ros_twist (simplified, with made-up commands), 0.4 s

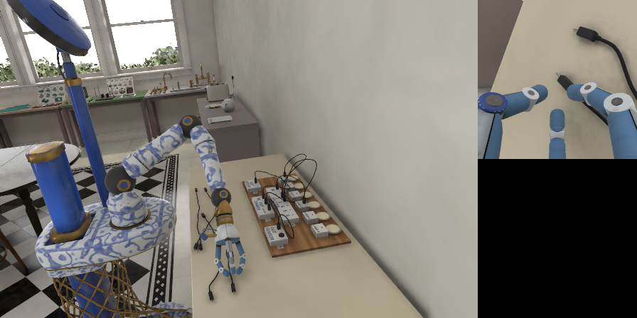R 424 -329 48, 0 -75 -66, 1 66 -75, 26, tips 0 -21 146, 19 10 147, -18 10 147. Base. Camera 387 -1110 750, 11 92 -38, 98 -15 -9

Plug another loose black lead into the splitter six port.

twist: {linear: {x: -0.013, y: -0.058, z: -0.051}, angular: {x: 0.00, y: 0.00, z: 0.00}}
gripper: {position: 0.023}
thumb: {thumb_x: 0.000, thumb_y: 0.004, thumb_z: 0.001}
index: {index_x: -0.008, index_y: -0.002, index_z: 0.001}
middle: {middle_x: 0.006, middle_y: -0.003, middle_z: 0.001}
cmd_vel: {linear: {x: 0.000, y: 0.000}, angular: {z: 0.000}}
